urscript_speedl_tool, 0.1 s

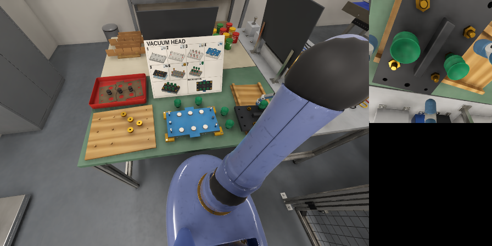R 410 515 410, -1 98 19, -6 -19 98, 124, tips 0 -78 147, 57 33 147, -56 33 147. Base. Head -9 57. Camera 635, 0 84 54, 100 0 0

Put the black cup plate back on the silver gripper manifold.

speedl(in_tool([0.001, -0.019, 0.100, 0.00, 0.00, 0.00]), a=5)
rq_move(34)
set_thumb([0.000, 0.000, 0.000])
set_index([0.000, 0.000, 0.000])
set_middle([0.000, 0.000, 0.000])
set_base([0.000, 0.000, 0.00])
set_head([0.00, 0.00])
